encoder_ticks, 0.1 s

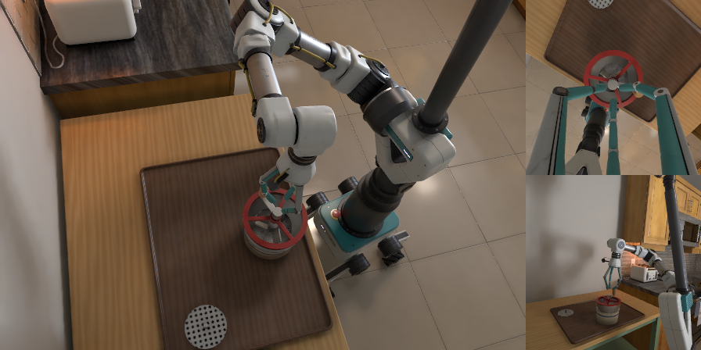R joints 137 27 -92 97 -63 95 -8, 491 5 236, 9 4 -99, -18 -98 -6, 28, tips 0 -21 199, 17 10 199, -17 10 199. Torso joints 179. Camera 817 302 1163, -30 -36 -88, -87 48 11
3605,2358,1000,3155,1329,3130,1959,28,0,-21,199,17,10,199,-17,10,199,179

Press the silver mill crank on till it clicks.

3657,2417,1050,3230,1318,3110,1998,62,0,-40,199,34,20,199,-34,20,199,179
